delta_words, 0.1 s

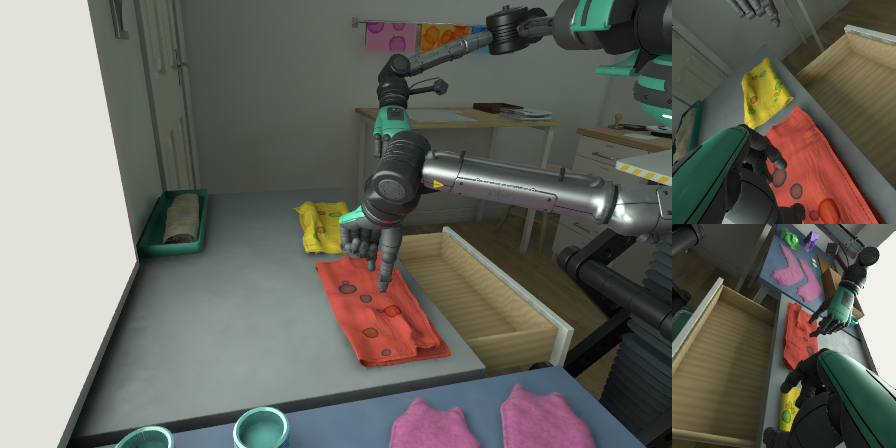R 136 236 842, 0 100 0, -5 0 -100, 26, tips 15 18 124, 15 75 125, 6 44 74, -10 40 66, -22 39 59. L 69 311 546, 1 100 0, 21 0 -98, 26, tips 15 -18 125, 15 -75 125, 7 -44 74, -10 -40 66, -21 -39 59. Base. Camera 1089, 1 39 92, 100 -2 0

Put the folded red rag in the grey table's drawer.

R right 0 open 1t500500500m500500500r500500500l500500500 L left 1 down 16 away 1 tipaway 0 open 1t499500500i500500501m500500500r500500499l500500500 B500500500
